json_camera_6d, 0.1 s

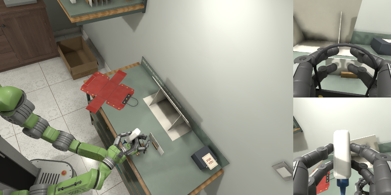R -77 199 961, 57 -61 55, 70 71 7, 25, tips 19 -20 146, 18 21 146, -18 21 146, -18 -20 147. L -2 279 1257, 83 -33 45, 53 69 -48, 19, tips 18 21 145, 18 -13 144, -18 -17 144, -18 19 144. Base. Camera 2108, 15 -57 -81
{"right": {"position": [-0.077, 0.199, 0.961], "rotation": [0.432, -0.340, -0.835, 0.696, 0.714, 0.070], "gripper": 0.025, "thumb": [0.019, -0.020, 0.146], "index": [0.018, 0.021, 0.146], "middle": [-0.018, 0.021, 0.146], "ring": [-0.018, -0.020, 0.147]}, "left": {"position": [-0.002, 0.279, 1.257], "rotation": [0.151, -0.639, -0.754, 0.534, 0.695, -0.482], "gripper": 0.019, "thumb": [0.018, 0.021, 0.145], "index": [0.018, -0.013, 0.144], "middle": [-0.018, -0.017, 0.144], "ring": [-0.018, 0.019, 0.144]}, "base": [0.000, 0.000, 0.000]}

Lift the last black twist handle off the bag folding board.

{"right": {"position": [-0.078, 0.198, 0.960], "rotation": [0.431, -0.340, -0.836, 0.697, 0.714, 0.068], "gripper": 0.010, "thumb": [0.019, -0.009, 0.143], "index": [0.019, 0.004, 0.141], "middle": [-0.017, 0.004, 0.140], "ring": [-0.017, -0.003, 0.141]}, "left": {"position": [-0.045, 0.271, 1.226], "rotation": [0.059, -0.766, -0.640, 0.525, 0.569, -0.633], "gripper": 0.001, "thumb": [0.018, 0.017, 0.144], "index": [0.018, -0.006, 0.142], "middle": [-0.018, -0.007, 0.141], "ring": [-0.018, 0.008, 0.141]}, "base": [0.000, 0.000, 0.000]}
